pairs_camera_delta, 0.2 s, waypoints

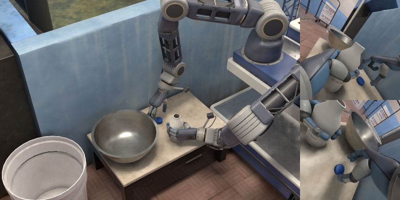R 38 61 1726, 1 75 66, -71 47 -53, 54, tips 13 6 104, 20 73 106, 5 73 105, -8 34 55. L 92 97 1654, -61 -47 64, 79 -40 47, 22, tips 14 -19 102, 17 -58 103, 4 -50 104, -11 -56 102. Camera 1433, -2 -75 -66

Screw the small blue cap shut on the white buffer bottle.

R: position x=+2 y=+11 z=+11 grip=-8 thumb thumb_x=+0 thumb_y=+4 thumb_z=+1 index index_x=+0 index_y=-4 index_z=+0 middle middle_x=+0 middle_y=-5 middle_z=+0 ring ring_x=+0 ring_y=+0 ring_z=+0 | L: position x=+0 y=+0 z=+0 rotation rx=+0.1 ry=+0.1 rz=-0.1 grip=-15 thumb thumb_x=+2 thumb_y=-33 thumb_z=-12 index index_x=-1 index_y=+18 index_z=-4 middle middle_x=+0 middle_y=+11 middle_z=-4 ring ring_x=+0 ring_y=+5 ring_z=-1
